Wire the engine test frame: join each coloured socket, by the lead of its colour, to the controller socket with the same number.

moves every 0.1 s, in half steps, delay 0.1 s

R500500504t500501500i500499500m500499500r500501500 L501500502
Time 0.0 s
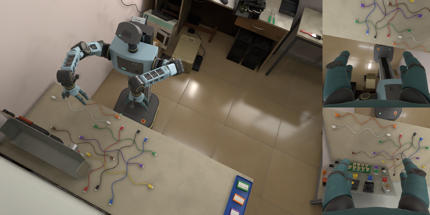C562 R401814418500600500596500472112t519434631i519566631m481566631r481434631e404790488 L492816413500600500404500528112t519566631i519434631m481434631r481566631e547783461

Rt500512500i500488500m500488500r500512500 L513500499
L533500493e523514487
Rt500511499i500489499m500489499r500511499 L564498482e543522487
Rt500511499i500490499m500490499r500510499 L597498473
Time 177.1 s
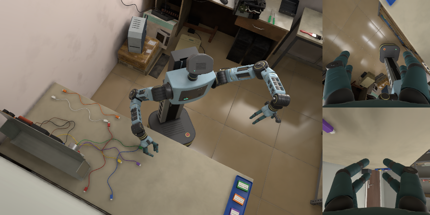C562 R522905366552565445573500569029t519478631i519523631m481522631r481478631e488890469 L684816399500600500405500467112t519566631i519434631m481434631r481566631e686790469

hold
B495496504
B487490511
B477482520
B468475527
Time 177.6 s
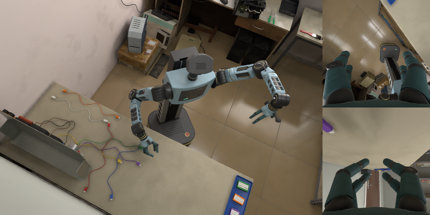C562 R522905366552566446572500570029t519478631i519523631m481522631r481478631e486890470 L684817401499600500406500466112t519566631i519434631m481434631r481566631e684790473

B460468534
B455463539
B451460543
B448458546
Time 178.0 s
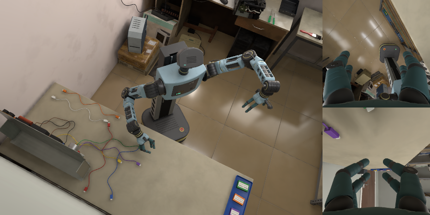C562 R516905373557565451565500576029t519478631i519523631m481522631r481478631e471890472 L674816423500600500409500458112t519566631i519434631m481434631r481566631e667790493

B447457547
B448457545
B451460542
B456464539
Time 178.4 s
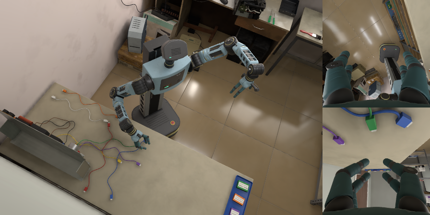C562 R507905380564565459554500584029t519478631i519523631m481522631r481478631e449890472 L656816450500600500416500446112t519566631i519434631m481434631r481566631e641790519

B462469534
B469475527
B478482519
B488490511
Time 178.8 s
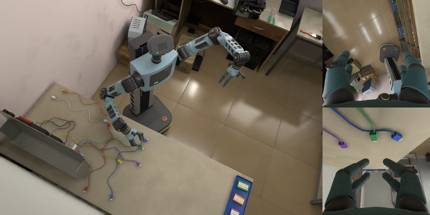C562 R498905384567565466545500589029t519478631i519523631m481522631r481478631e432890470 L640816469500600500422500438112t519566631i519434631m481434631r481566631e619790536

hold
hold
hold
hold
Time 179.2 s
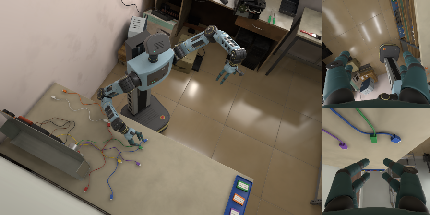C562 R497905384568565467544500590029t519478631i519523631m481522631r481478631e429890469 L638816472500600500423500436112t519566631i519434631m481434631r481566631e614790539

hold
R497514499498498497500
R500534496496494493500
R504556491496492489500
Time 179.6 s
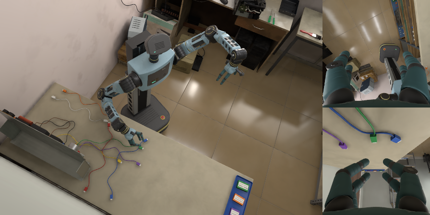C562 R498906384568565467543500590029t519478631i519523631m481522631r481478631e430890470 L638816472500600500423500436112t519566631i519434631m481434631r481566631e615790539

R505570488495490487500
R506572490495492487500
R507568492495494491500t500504500i500495500m500496500r500505500
R508554493497496495500
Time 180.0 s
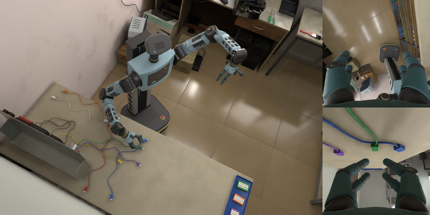C562 R499916382574559469539499592029t519478631i519523631m481522631r481478631e432892471 L638816472500600500423500436112t519566631i519434631m481434631r481566631e614790539

R507540496t500504500i500495500m500496500r500505500
R506524499t500504500i500495500m500496500r500505500
R502510499t500504500i500495500m500496500r500505500
Rt500504500i500495500m500496500r500505500
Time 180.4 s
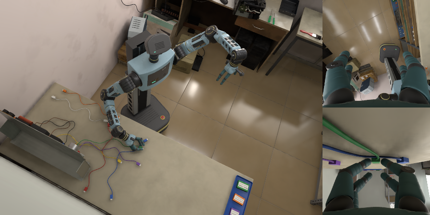C562 R500924381577557470537500593018t519483631i519517631m481518631r481483631e434893471 L638816472500600500423500436112t519566631i519434631m481434631r481566631e614790539

Rt500499501i500499500m500496501r500505500
R500500500m500496501r500505500
Ri500500499m500496500r500505500
Rt500499500m500494500r500505500
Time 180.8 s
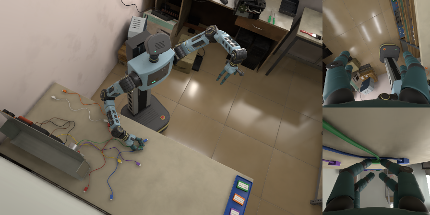C562 R500924381576557470537500593016t519484631i519516631m481513631r481489631e434894470 L638816472500600500423500436112t519566631i519434631m481434631r481566631e614790539

R498498501m500494500r500505500
Rm500495500r500504500
Rt500507497i500489496m500490495r500511495
Rt500523489i500468482m500469479r500531478
